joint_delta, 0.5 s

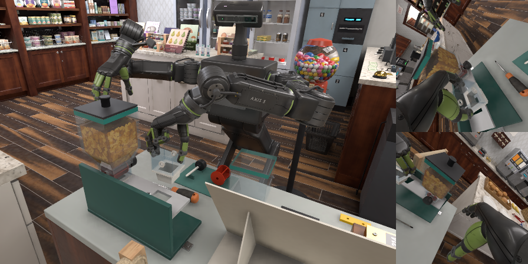R joints 95 50 -57 109 -108 103 -129, 485 -225 302, 0 0 -100, 100 0 0, 96, tips 15 -12 123, 21 106 124, 4 106 125, -13 107 122, -28 104 102. L joints 95 29 -77 73 103 -69 -44, 588 68 225, 25 3 -97, -11 99 0, 58, tips 16 -9 125, 24 -83 126, 7 -83 125, -10 -43 56, -22 -42 51. Torso joints 309. Base. Camera 1038 441 563, -77 -48 -43, -54 84 2

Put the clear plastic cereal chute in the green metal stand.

R502500501500501502500500 L501425504297555451312485t501477497i499512499m500512498r500500500l500500500 T499 B500500500
